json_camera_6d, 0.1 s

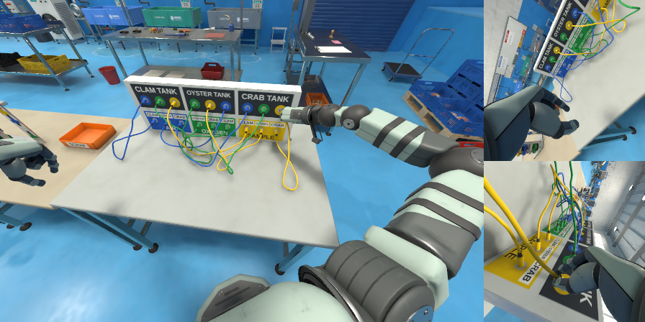R 180 -177 673, 2 -21 98, -99 -13 -1, 0, tips 10 30 105, 18 44 106, 6 38 53, -8 36 47. L -417 30 344, -20 64 74, -5 75 -66, 11, tips 13 -23 104, 13 -56 105, 6 -36 63, -8 -34 56. Base. Head -22 48. Camera 1358, 0 -67 -75
{"right": {"position": [0.180, -0.177, 0.673], "rotation": [-0.125, 0.970, 0.211, -0.992, -0.126, -0.007], "gripper": 0.000, "thumb": [0.010, 0.030, 0.105], "index": [0.018, 0.044, 0.106], "middle": [0.006, 0.038, 0.053], "ring": [-0.008, 0.036, 0.047]}, "left": {"position": [-0.417, 0.030, 0.344], "rotation": [0.978, 0.170, 0.124, -0.046, 0.749, -0.661], "gripper": 0.011, "thumb": [0.013, -0.023, 0.104], "index": [0.013, -0.056, 0.105], "middle": [0.006, -0.036, 0.063], "ring": [-0.008, -0.034, 0.056]}, "base": [0.000, 0.000, 0.000], "head": [-0.383, 0.838]}

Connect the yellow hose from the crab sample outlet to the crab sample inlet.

{"right": {"position": [0.178, -0.178, 0.672], "rotation": [-0.151, 0.971, 0.188, -0.987, -0.158, 0.026], "gripper": 0.000, "thumb": [0.013, 0.043, 0.101], "index": [0.016, 0.031, 0.101], "middle": [0.006, 0.037, 0.053], "ring": [-0.008, 0.035, 0.047]}, "left": {"position": [-0.417, 0.030, 0.344], "rotation": [0.978, 0.170, 0.124, -0.046, 0.749, -0.660], "gripper": 0.011, "thumb": [0.012, -0.023, 0.104], "index": [0.013, -0.056, 0.105], "middle": [0.006, -0.036, 0.063], "ring": [-0.008, -0.034, 0.055]}, "base": [0.000, 0.000, 0.000], "head": [-0.382, 0.838]}
